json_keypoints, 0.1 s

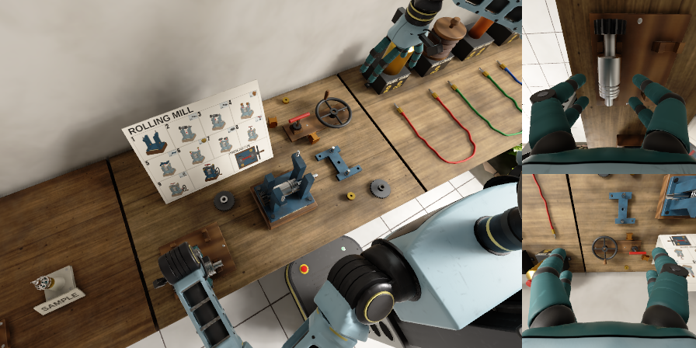R 490 -129 395, 0 0 -100, 0 100 0, 112, tips 19 -66 131, 19 66 131, -19 66 131, -19 -66 131. L 267 532 93, 0 0 -100, 100 1 0, 61, tips 19 39 131, 19 -38 131, -19 -39 131, -19 38 130. Base. Camera 150 423 915, 35 -20 -91, -43 -90 4
{"right": {"points": [490.4, -128.6, 515.0, 490.0, -194.6, 395.1, 490.3, -62.9, 394.9], "thumb": [18.6, -65.9, 131.1], "index": [18.6, 65.8, 131.2], "middle": [-18.6, 65.7, 131.2], "ring": [-18.6, -65.7, 131.2]}, "left": {"points": [267.6, 532.0, 213.2, 307.7, 532.2, 93.0, 226.4, 531.6, 93.3], "thumb": [18.6, 39.1, 131.0], "index": [18.6, -38.5, 130.7], "middle": [-18.6, -38.6, 130.7], "ring": [-18.6, 38.3, 130.4]}, "base": [0.0, 0.0, 0.000]}

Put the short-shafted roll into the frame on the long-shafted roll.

{"right": {"points": [490.4, -128.3, 515.0, 490.1, -194.4, 395.1, 490.4, -62.7, 394.9], "thumb": [18.6, -65.8, 131.2], "index": [18.6, 65.7, 131.2]}, "left": {"points": [267.7, 534.0, 182.3, 308.0, 534.2, 62.1, 226.3, 533.6, 62.4], "thumb": [18.6, 39.3, 131.0], "index": [18.6, -38.8, 130.7], "middle": [-18.6, -39.0, 130.7], "ring": [-18.6, 38.6, 130.4]}, "base": [-0.1, 0.0, 0.000]}
